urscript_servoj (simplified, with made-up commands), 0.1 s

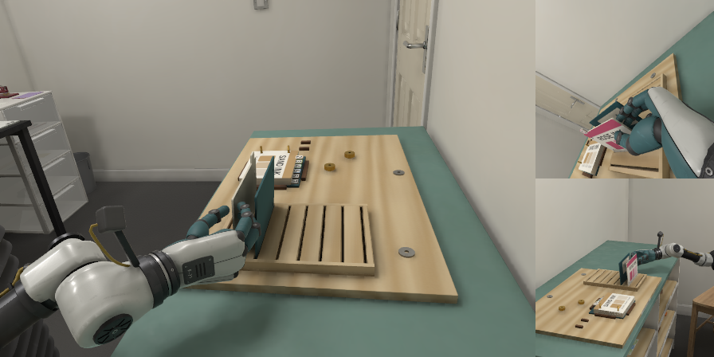R joints 9 26 112 55 -27 69, 582 -230 114, 51 86 0, 86 -51 -8, 12, tips 15 33 124, 24 60 125, 6 60 125, -10 40 66, -21 39 60. Torso joints 255. Base. Camera 478 -727 404, 29 86 -43, 93 -35 -9
servoj([0.1545, 0.4537, 1.9568, 0.9602, -0.4778, 1.1982])
rq_move(224)
set_thumb([0.015, 0.033, 0.124])
set_index([0.024, 0.060, 0.125])
set_middle([0.006, 0.060, 0.125])
set_ring([-0.010, 0.040, 0.066])
set_little([-0.021, 0.039, 0.060])
set_torso([0.255])
set_base([0.000, 0.000, 0.0000])

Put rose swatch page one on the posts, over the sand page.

servoj([0.1571, 0.4502, 1.9544, 0.9613, -0.4794, 1.1931])
rq_move(229)
set_thumb([0.015, 0.035, 0.124])
set_index([0.024, 0.058, 0.125])
set_middle([0.007, 0.058, 0.125])
set_little([-0.022, 0.040, 0.060])
set_base([0.000, 0.000, 0.0004])
